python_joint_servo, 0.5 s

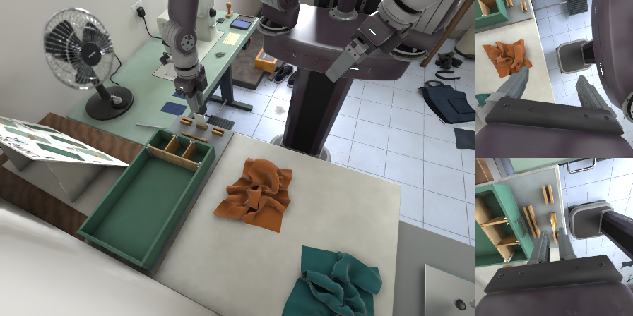R joints 27 21 29 106 0 23 -116, 366 -343 126, 0 0 -100, -100 1 0, 21. L joints -15 0 0 131 26 52 64, 296 46 321, -8 -34 -94, -92 39 -7, 94. Torso joints 779. Base. Camera 814 15 657, -49 -25 -84, -39 92 -4
right.servo_j([0.463, 0.374, 0.505, 1.858, -0.005, 0.400, -2.022])
right.gripper.move(0.021)
left.servo_j([-0.257, -0.005, -0.002, 2.287, 0.461, 0.903, 1.116])
left.gripper.move(0.094)
torso.move(0.779)
base.move(0.000, 0.000, 0.000)

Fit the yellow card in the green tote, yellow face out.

right.servo_j([0.463, 0.491, 0.560, 1.799, -0.006, 0.288, -2.021])
left.servo_j([-0.257, -0.006, -0.002, 2.288, 0.461, 0.903, 1.115])
